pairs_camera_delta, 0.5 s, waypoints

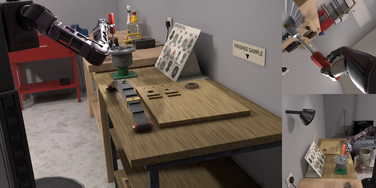R -173 -398 1966, 63 -42 66, -76 -12 64, 22, tips 18 22 104, 22 58 106, 5 57 107, -9 37 47, -19 35 42. Base. Camera 514, -7 -95 -31

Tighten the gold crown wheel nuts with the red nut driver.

position x=+1 y=+2 z=+2 rotation rx=-0.1 ry=+1.0 rz=+0.0 grip=-15 thumb thumb_x=-1 thumb_y=+21 thumb_z=-7 index index_x=-2 index_y=-13 index_z=-4 middle middle_x=+0 middle_y=-12 middle_z=-4 ring ring_x=+0 ring_y=+0 ring_z=+0 little little_x=+0 little_y=+0 little_z=+0 | base forward=+0 left=+0 turn_left=+0.0
